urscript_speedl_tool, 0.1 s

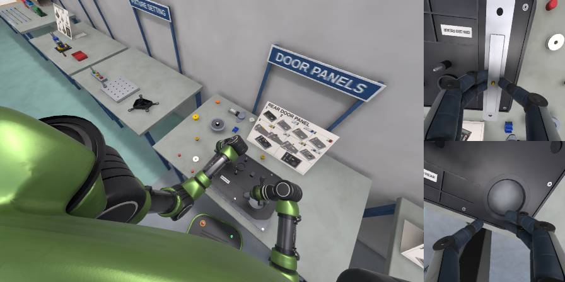R 210 796 152, 0 100 0, 98 0 -19, 37, tips 0 -28 145, 12 27 147, -12 27 147. L 61 819 391, 0 100 0, -77 0 64, 14, tips 0 14 144, 12 -17 146, -12 -17 146. Base. Camera 930, 0 85 53, 100 0 0

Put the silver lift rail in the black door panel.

speedl(in_tool([0.000, 0.000, 0.000, 0.00, 0.00, 0.00]), a=5) # right
rq_move(178) # right
set_thumb([0.000, 0.000, 0.000]) # right
set_index([0.000, 0.000, 0.000]) # right
set_middle([0.000, 0.000, 0.000]) # right
speedl(in_tool([-0.002, 0.004, 0.036, 0.06, -0.01, 0.02]), a=5) # left
rq_move(255) # left
set_thumb([0.000, 0.000, 0.000]) # left
set_index([0.000, 0.000, 0.000]) # left
set_middle([0.000, 0.000, 0.000]) # left
set_base([0.000, 0.000, 0.00])
